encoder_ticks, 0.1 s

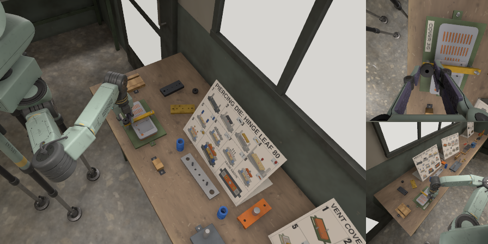R joints 50 108 -76 137 -68 86 -53, 515 120 898, 0 0 -100, 63 78 0, 30. Torso joints 618. Base. Camera 906 -502 1892, -12 56 -82, 97 24 3
2617,3280,1180,3602,1279,3026,1443,30,618,0,0,2048

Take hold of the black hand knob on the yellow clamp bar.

2617,3288,1176,3602,1283,3018,1777,21,618,0,0,2048
